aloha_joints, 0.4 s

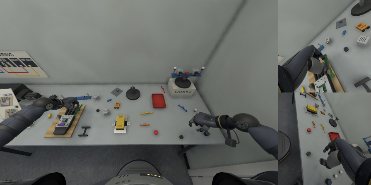R joints -42 66 24 127 82 -53 -32, 341 -328 144, 0 -1 -100, 65 76 -1, 13, tips 15 27 124, 15 67 125, 6 43 74, -10 40 66, -22 39 59. L joints 1 69 -13 100 59 -46 12, 496 451 113, 0 0 -100, -100 9 0, 4, tips 15 -32 124, 16 -58 126, 7 -45 63, -10 -42 56, -22 -42 51. Torso joints 800. Base. Head 0 48. Camera 129 1 690, 67 0 -74, 0 -100 0
[0.013, 1.196, -0.222, 1.742, 1.033, -0.806, 0.214, 0.05, 0.015, -0.032, 0.124, 0.016, -0.058, 0.126, 0.007, -0.045, 0.063, -0.010, -0.042, 0.056, -0.022, -0.042, 0.051, -0.737, 1.152, 0.424, 2.220, 1.431, -0.917, -0.556, 0.13, 0.015, 0.027, 0.124, 0.015, 0.067, 0.125, 0.006, 0.043, 0.074, -0.010, 0.040, 0.066, -0.022, 0.039, 0.059, 0.800, 0.000, 0.000, 0.000, 0.000, 0.836]

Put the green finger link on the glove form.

[0.021, 1.191, -0.226, 1.742, 1.028, -0.814, 0.216, 0.00, 0.016, -0.044, 0.121, 0.018, -0.047, 0.122, 0.007, -0.045, 0.063, -0.010, -0.043, 0.056, -0.022, -0.041, 0.051, -0.742, 1.147, 0.431, 2.222, 1.432, -0.920, -0.560, 0.14, 0.015, 0.027, 0.124, 0.015, 0.067, 0.125, 0.006, 0.044, 0.073, -0.010, 0.040, 0.066, -0.022, 0.039, 0.059, 0.800, 0.000, 0.000, 0.012, -0.001, 0.835]
